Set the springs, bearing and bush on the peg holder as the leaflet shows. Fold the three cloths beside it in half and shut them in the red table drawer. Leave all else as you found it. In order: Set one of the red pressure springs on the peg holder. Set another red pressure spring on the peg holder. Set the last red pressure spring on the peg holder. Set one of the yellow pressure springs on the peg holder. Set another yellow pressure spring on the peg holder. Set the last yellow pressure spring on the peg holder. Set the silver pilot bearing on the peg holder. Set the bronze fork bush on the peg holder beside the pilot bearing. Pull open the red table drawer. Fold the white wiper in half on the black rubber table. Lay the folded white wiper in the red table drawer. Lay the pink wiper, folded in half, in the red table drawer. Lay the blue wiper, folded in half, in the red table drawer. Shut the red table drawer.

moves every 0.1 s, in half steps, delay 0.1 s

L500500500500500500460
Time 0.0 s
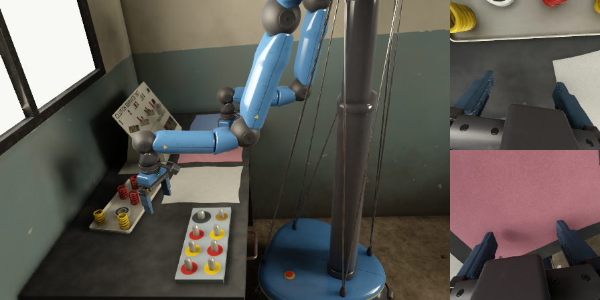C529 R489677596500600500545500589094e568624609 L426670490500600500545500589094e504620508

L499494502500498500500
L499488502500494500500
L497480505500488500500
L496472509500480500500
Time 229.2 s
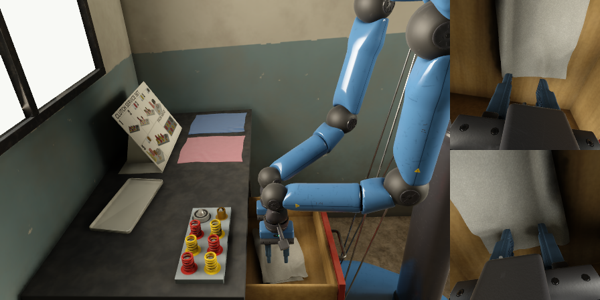C529 R521710487500600500400500508040e586622522 L520698444500600500600500491039e597625427

hold
hold
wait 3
R498500498
hold
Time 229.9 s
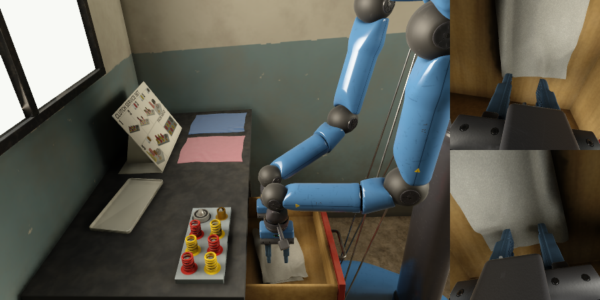C529 R521709487500600500400500508040e587622522 L520698444500600500600500491039e597625427

hold
hold
R502498502500500500460 L500500506
R504498506 L501502510
R509498511 L501504516
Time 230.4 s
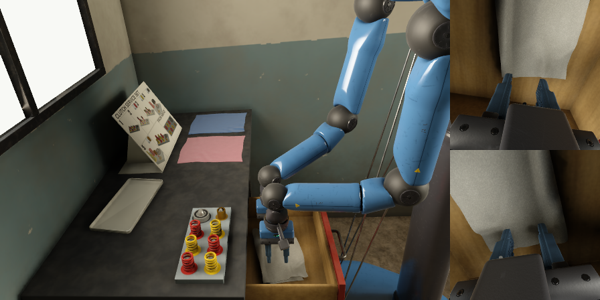C529 R520709487500600500400500508040e586622522 L520698445500600500600500491039e597625427

R511498515 L502506522
R513498517 L502508528
R514496519 L503510532
R516498521 L503510532
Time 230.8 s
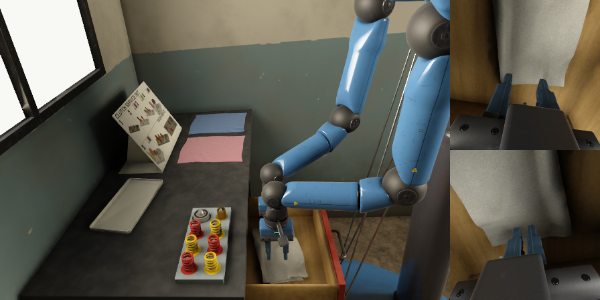C529 R523709490500600500400500508003e590623524 L520699450500600500600500491039e596625427

R514498519 L501510532
R514498519 L501510532
R514498519 L501508532
R514500519 L502512530
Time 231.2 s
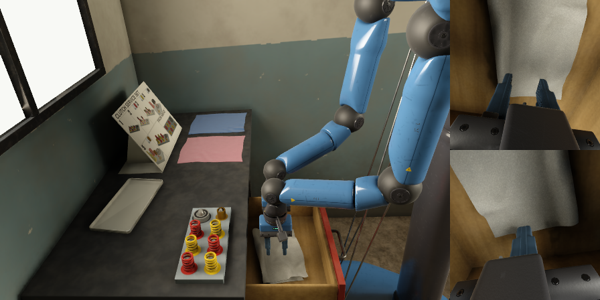C529 R526708494500600500400500508000e594624527 L520702457500600500600500491039e593625428

R513502517 L502516526
R509506513 L501522518
R509514511 L501526512
R507518507 L501528508
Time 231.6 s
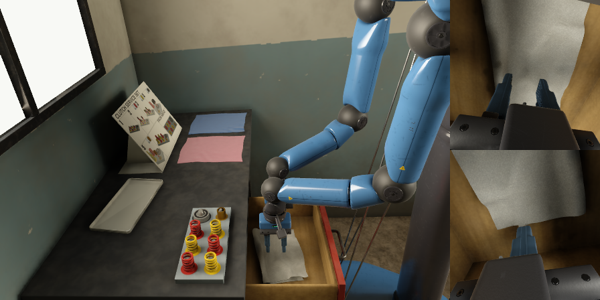C529 R528709498500600500400500508000e598625529 L521705462500600500600500491039e591625430

R504520504 L500530506
R502518502 L500528506
R502516502 L500522504
R502510502 L502514502
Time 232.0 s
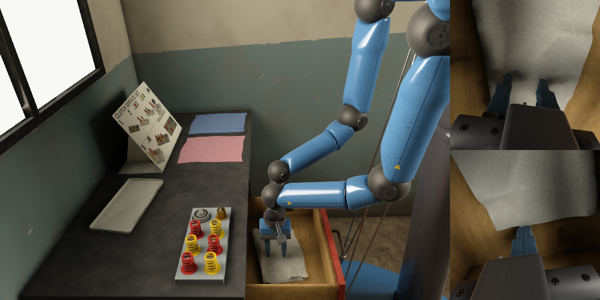C529 R530713499500600500400500508000e597625529 L521712464500600500600500491039e588625431

R502506502 L502508502
L500504502
hold
R500500500
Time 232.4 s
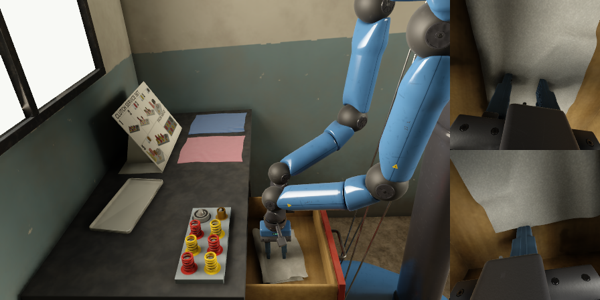C529 R530715499500600500400500508000e597625529 L521714464500600500600500491039e587624432

hold
hold
hold
hold
L500500498
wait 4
R500502500 L500502500
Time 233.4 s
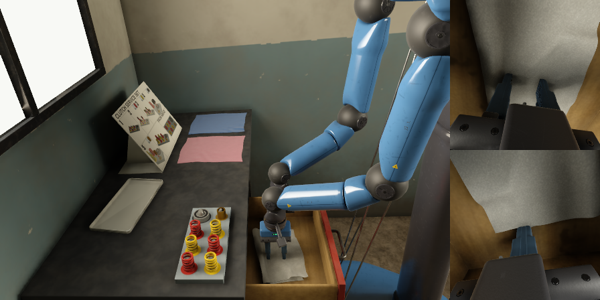C529 R530715499500600500400500508000e597625529 L521714464500600500600500491039e587624432

L500504500
L500504500
hold
L500504500
R500502500
hold
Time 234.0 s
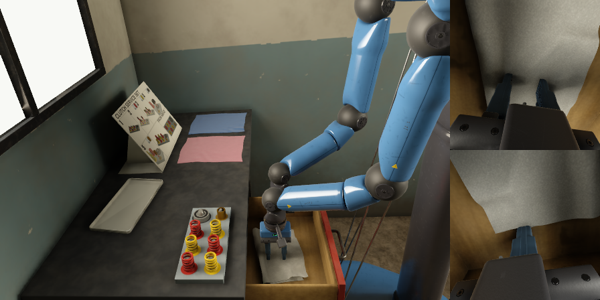C529 R530715499500600500400500508000e597625529 L521715464500600500600500491039e587624432

R500502500 L500502500
hold
hold
hold
L500504500
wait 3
R500498500
R502494500
R502488498
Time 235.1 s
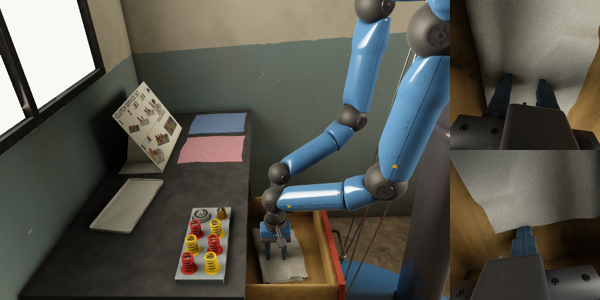C529 R530715499500600500400500508000e597625529 L521715464500600500600500491039e587624432

R502484498
R507486493
R515492487
R519498484
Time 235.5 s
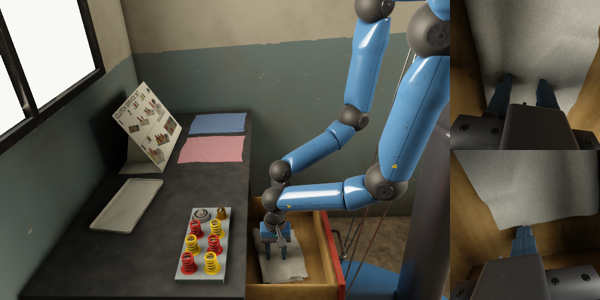C529 R531712498500600500400500508000e599625529 L521715464500600500600500491039e587624432

R521500484
R521500482
R521500482
R519502484
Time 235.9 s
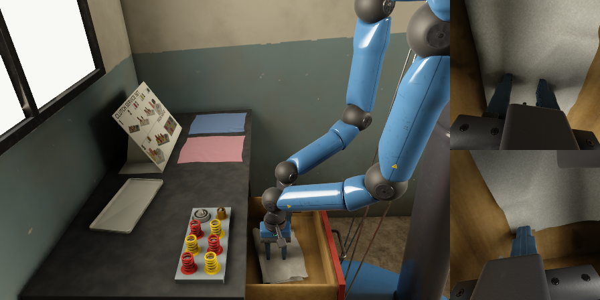C529 R536712495500600500400500508000e601625530 L521715464500600500600500491039e587624432

R517506487
R511512493
R504516498
R500512498
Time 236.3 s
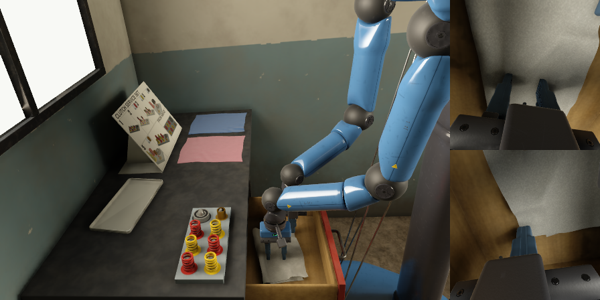C529 R539713492500600500400500508000e603625530 L521715464500600500600500491039e587624432

R500508500
hold
hold
R500500500
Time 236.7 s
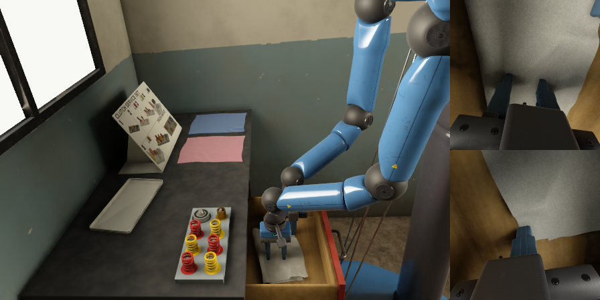C529 R539715492500600500400500508000e602625530 L521715464500600500600500491039e587624432

hold
hold
R500502500
hold
R500502500
hold
hold
R500504500
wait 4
R500502500
hold
hold
R498504500
R496504498
R494502497
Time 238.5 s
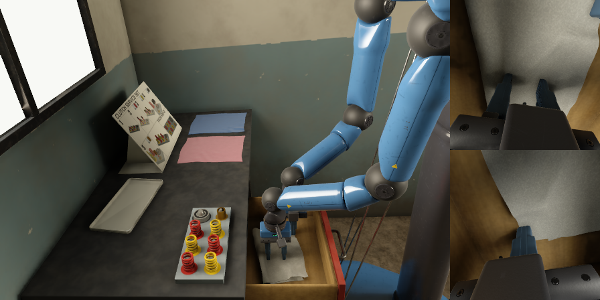C529 R539715492500600500400500508000e602625530 L521715464500600500600500491039e587624432

R492502497
R490504497
R492502499
R492502499
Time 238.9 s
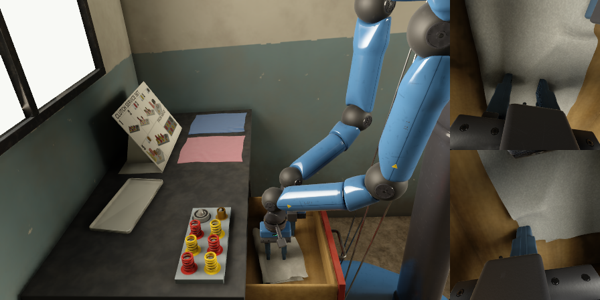C529 R538715491500600500400500508000e600625529 L521715464500600500600500491039e587624432

R492502497
R492502497
R492504497
R492502497
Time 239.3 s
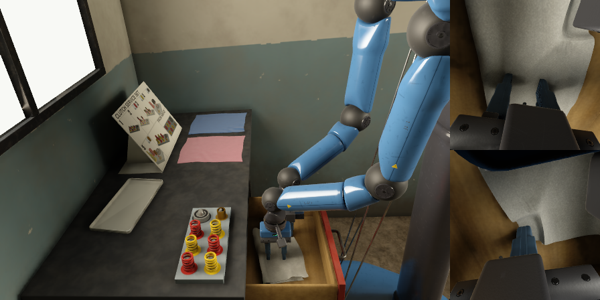C529 R536715491500600500400500508000e599625528 L521715464500600500600500491039e587624432

R492502499
R492502499
R492502497
R494502497
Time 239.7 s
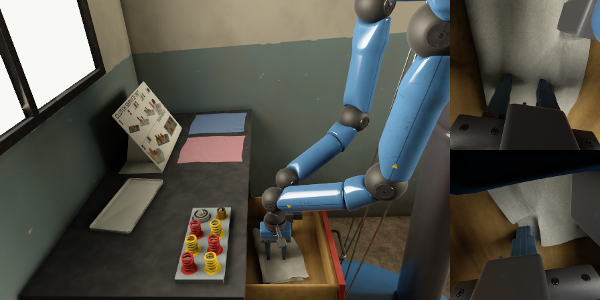C529 R535715490500600500400500508000e598625528 L521715464500600500600500491039e587624432

hold
R498502500
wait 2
R500496500
R498492500
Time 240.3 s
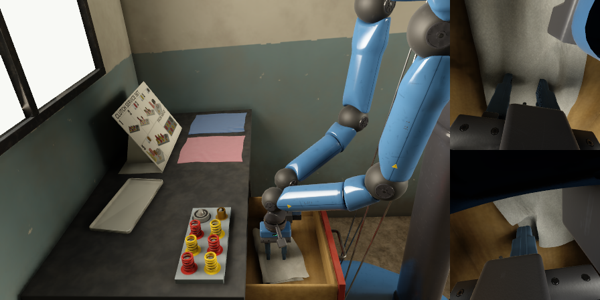C529 R534715490500600500400500508000e597624527 L521715464500600500600500491039e587624432

R498486502
R500478502
R498474506
R495476510
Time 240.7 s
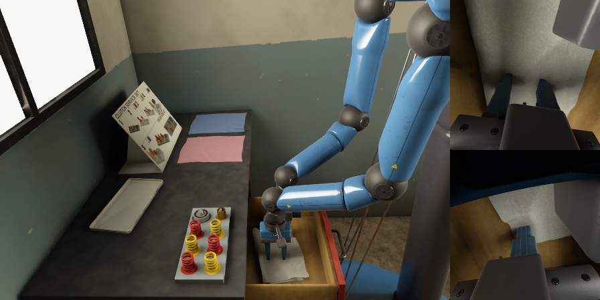C529 R534712490500600500400500508000e598625528 L521715464500600500600500491039e587624432

R491478517
R490482521
R490488521
R492490519
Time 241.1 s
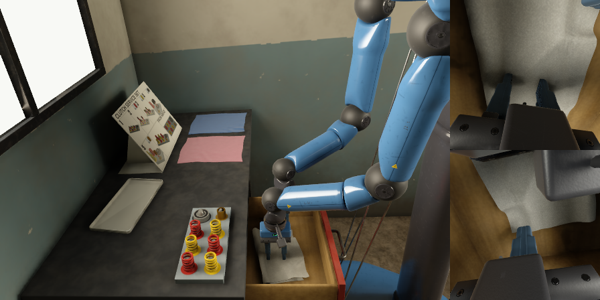C529 R532707494500600500400500508000e600625529 L521715464500600500600500491039e587624432

R495494512
R497496508
hold
hold
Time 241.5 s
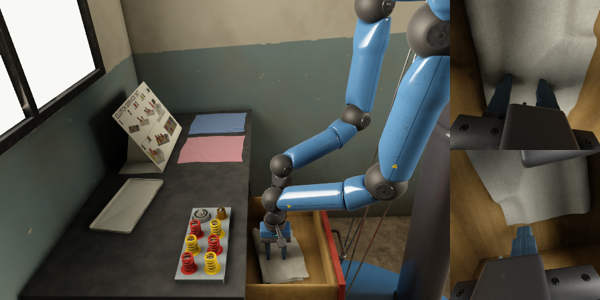C529 R531706497500600500400500508000e600625530 L521715464500600500600500491039e587624432

R498500500
hold
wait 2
R500502502
R498506504
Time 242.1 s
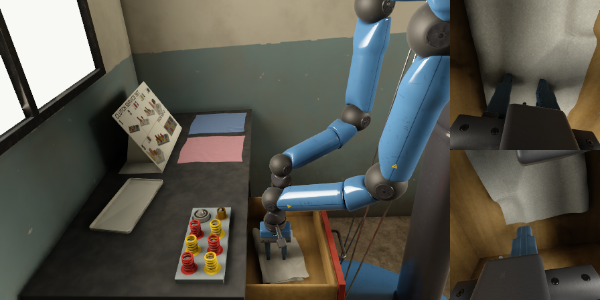C529 R531705497500600500400500508000e600625530 L521715464500600500600500491039e587624432

R497510506
R495512508
R497518510
R497520512
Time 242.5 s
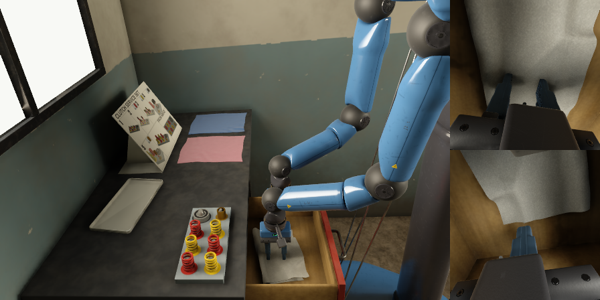C529 R530708498500600500400500508000e600625530 L521715464500600500600500491039e587624432

R497522508
R496522504
R498520502
R500516500
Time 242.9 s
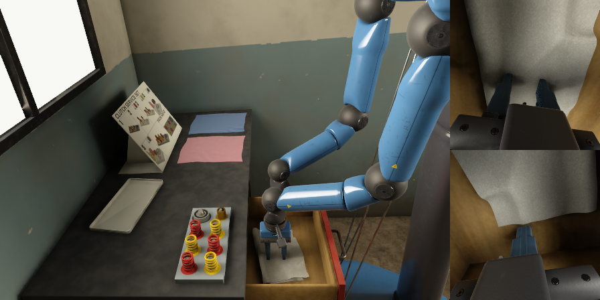C529 R530713500500600500400500508000e598625529 L521715464500600500600500491039e587624432

R500510500
R500506500
hold
hold
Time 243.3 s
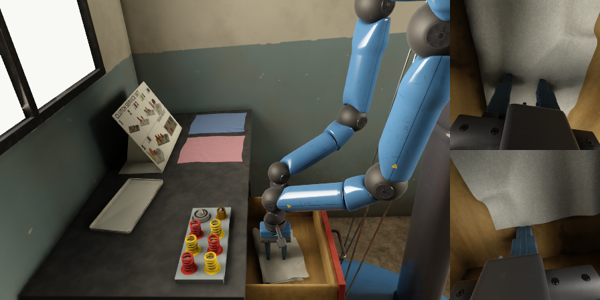C529 R530715500500600500400500508000e597625529 L521715464500600500600500491039e587624432

hold
R500502500
hold
R500502500
hold
hold
hold
R500504500
hold
R500502500
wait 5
R504504500
R506502500
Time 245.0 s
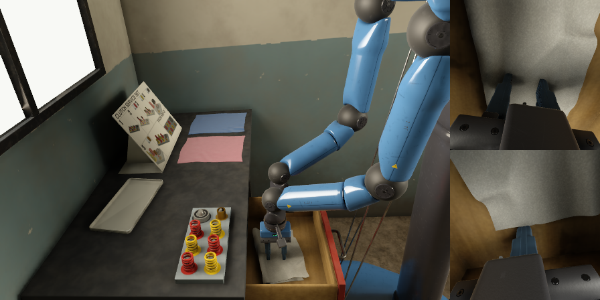C529 R530715500500600500400500508000e597625529 L521715464500600500600500491039e587624432

R508502501
R508504501
R508504499
R510504499
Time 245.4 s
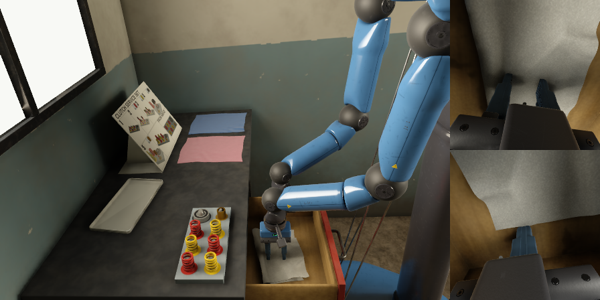C529 R531715500499600500400499508000e598625529 L521715464500600500600500491039e587624432

R510502501
R508504501
R508504501
R510504501
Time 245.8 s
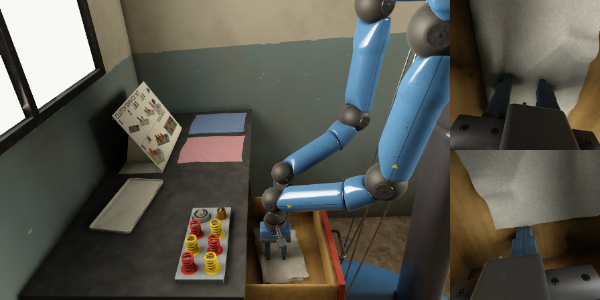C529 R532715500499600500400499508000e600625530 L521715464500600500600500491039e587624432

R510504499
R508504499
R508504501
R510504501
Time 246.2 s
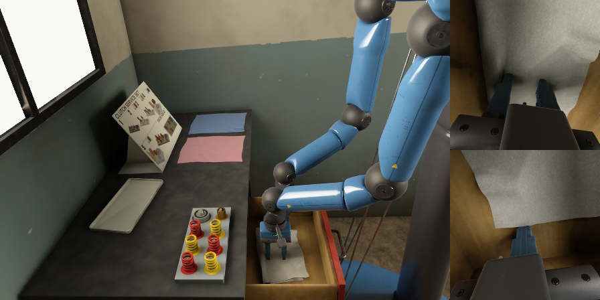C529 R534715500499600500400499508000e601625530 L521715464500600500600500491039e587624432

R510504501
R508504501
R510504501
hold
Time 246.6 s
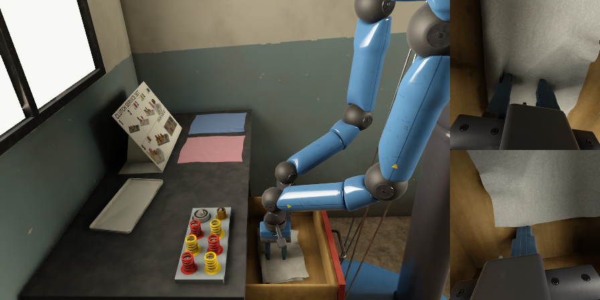C529 R535715500499600500400499508000e602625531 L521715464500600500600500491039e587624432

hold
hold
R502498502
R504494504 L500504500500498500500
R502486502
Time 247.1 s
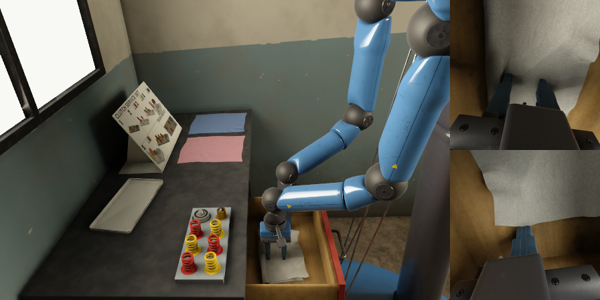C529 R536715500500600500400500508000e603625531 L521715464500600500600500491039e587624432

R500478502
R496472500
R492470501
R486470497500500498500
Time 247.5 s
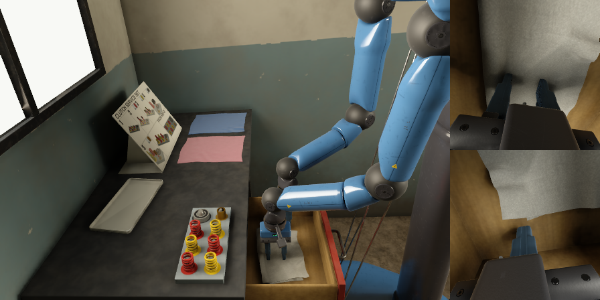C529 R536710500500600500400500508000e605625532 L521715464500600500600500492039e587624432

R482472495
R477474494
R477474494
R482476495
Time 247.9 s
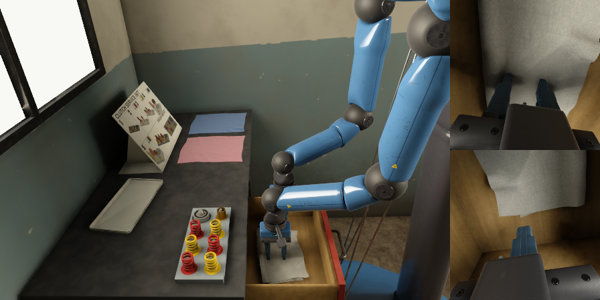C529 R533704499500600500400500508000e603625531 L521715464500600500600500492039e587624432

R486482497
R490488497
R494492497
hold
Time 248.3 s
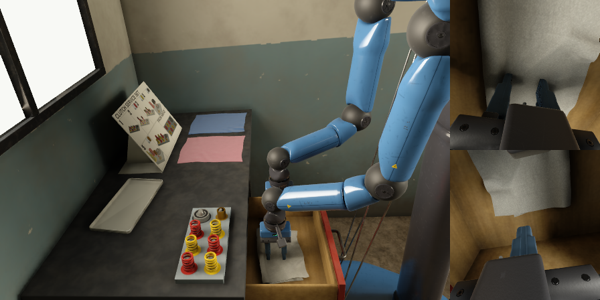C529 R529700499500600500400501508000e601625530 L521715464500600500600500492039e587624432

R498500500
hold
hold
hold
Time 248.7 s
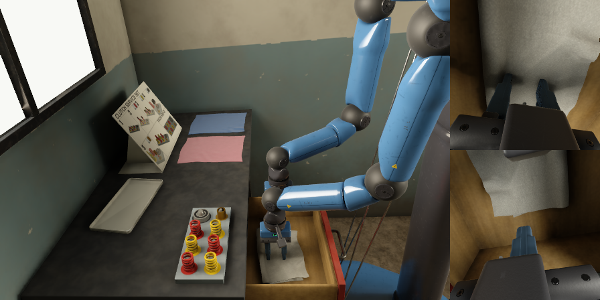C529 R529700498500600500400500508000e600625530 L521715464500600500600500492039e587624432

R500494500500500500540 L502494500500500500520
R498486502500500500540 L502484500
R498476502500500500540 L500468500
R496466504500500500540 L500456500
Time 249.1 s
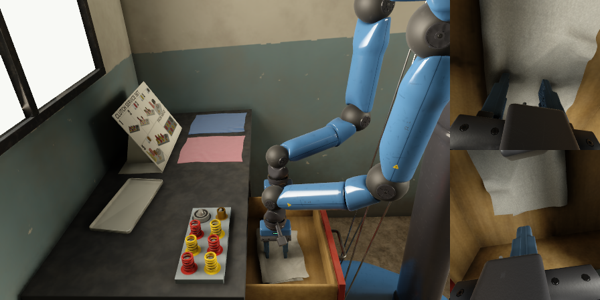C529 R529697499501600500400501508000e600625530 L521713464500600500600500492055e588625432

R497460506500500500540 L500446500
R497456508500500500540 L502438500
R495454510500500500527 L502436500
R495454512 L502438500
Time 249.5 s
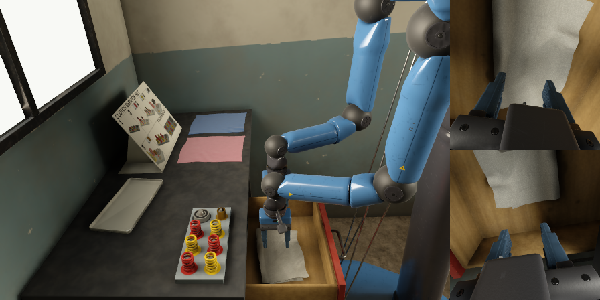C529 R528688500500600500400500508055e601625531 L521700464500600500600500492059e591625430

R493456515 L502436500
R489458515 L502436500
R483460515 L500438500
R479464516 L494440500
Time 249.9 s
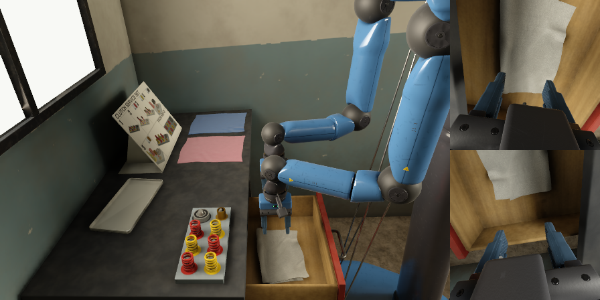C529 R526678503500600500400500508060e601625531 L522686464500600500600500492059e593625429

R473466516 L482442501
R471470516 L472448502
R473474514 L468458503
R477480512 L472466502
